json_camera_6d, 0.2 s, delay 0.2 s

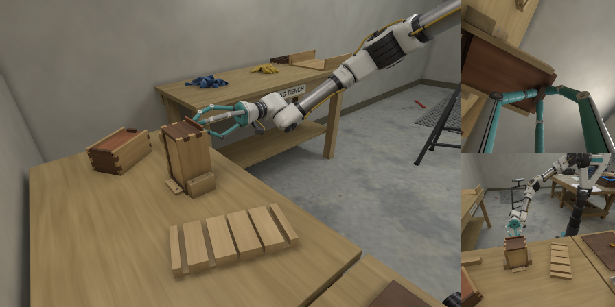R -93 -81 757, -84 28 -47, -5 -90 -44, 16, tips 0 -7 199, 15 11 200, -14 12 200. Base. Camera 1266, -6 -87 -49
{"arm": {"position": [-0.093, -0.081, 0.757], "rotation": [0.546, 0.347, -0.762, -0.048, -0.896, -0.442], "gripper": 0.016, "thumb": [0.000, -0.007, 0.199], "index": [0.015, 0.011, 0.200], "middle": [-0.014, 0.012, 0.200]}, "base": [0.000, 0.000, 0.000]}

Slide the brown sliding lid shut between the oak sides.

{"arm": {"position": [-0.091, -0.070, 0.763], "rotation": [0.545, 0.348, -0.763, -0.050, -0.895, -0.444], "gripper": 0.017, "thumb": [0.000, 0.019, 0.188], "index": [0.010, -0.009, 0.196], "middle": [-0.009, -0.008, 0.196]}, "base": [0.000, 0.000, 0.000]}
